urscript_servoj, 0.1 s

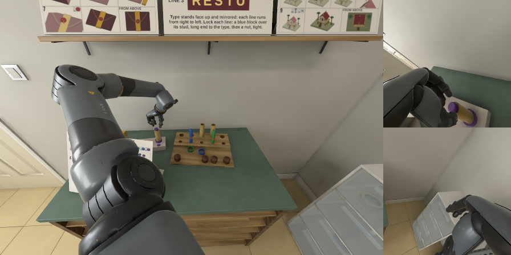R joints 74 83 -41 124 81 -89 59, 543 -205 431, 0 0 -100, 100 0 0, 96, tips 17 -13 122, 29 106 123, 6 107 125, -18 107 121. L joints 46 117 -76 84 -102 72 -77, 331 708 171, -2 1 -100, 40 -92 -2, 30, tips 17 -24 123, 26 -70 124, 6 -70 125, -13 -40 66. Torso joints 666. Base. Head 52 37. Camera 103 69 635, 49 63 -60, 79 -62 0
servoj([1.2900, 1.4413, -0.7135, 2.1628, 1.4160, -1.5472, 1.0320]) # right
rq_move(0) # right
set_thumb([0.017, -0.013, 0.122]) # right
set_index([0.029, 0.106, 0.123]) # right
set_middle([0.006, 0.107, 0.125]) # right
set_ring([-0.018, 0.107, 0.121]) # right
servoj([0.7960, 2.0379, -1.3288, 1.4708, -1.7769, 1.2516, -1.3470]) # left
rq_move(176) # left
set_thumb([0.017, -0.024, 0.123]) # left
set_index([0.026, -0.070, 0.124]) # left
set_middle([0.006, -0.070, 0.125]) # left
set_ring([-0.013, -0.040, 0.066]) # left
set_torso([0.666])
set_base([0.000, 0.000, 0.0000])
set_head([0.9076, 0.6474])

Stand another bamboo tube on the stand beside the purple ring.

servoj([1.2916, 1.4363, -0.7166, 2.1587, 1.4130, -1.5483, 1.0314]) # right
servoj([0.8291, 1.9542, -1.2556, 1.4540, -1.8319, 1.3402, -1.3417]) # left
rq_move(154) # left
set_thumb([0.017, -0.019, 0.123]) # left
set_index([0.026, -0.074, 0.124]) # left
set_middle([0.006, -0.074, 0.125]) # left
set_base([0.000, 0.000, -0.0006])
